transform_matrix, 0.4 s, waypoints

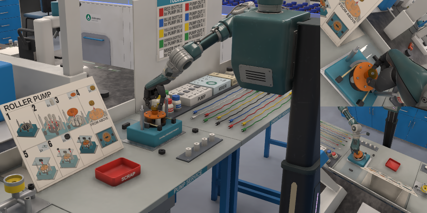R 543 -93 134, -1 -1 -100, 95 32 -2, 11, tips 16 29 124, 15 67 125, 6 43 64, -10 41 57, -22 41 52. Base. Camera -528 1342 768, 56 -76 -33, -81 -59 0
matrix: -0.317 0.948 -0.013 0.543 0.948 0.317 -0.014 -0.093 -0.010 -0.016 -1.000 0.134; gripper: 0.011; thumb: 0.016 0.029 0.124; index: 0.015 0.067 0.125; middle: 0.006 0.043 0.064; ring: -0.010 0.041 0.057; little: -0.022 0.041 0.052
base: 0.000 0.000 0.000

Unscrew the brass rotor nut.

matrix: -0.740 0.673 -0.013 0.544 0.673 0.740 -0.006 -0.094 0.006 -0.013 -1.000 0.134; gripper: 0.000; thumb: 0.016 0.045 0.120; index: 0.017 0.051 0.120; middle: 0.006 0.044 0.063; ring: -0.010 0.042 0.056; little: -0.022 0.042 0.050
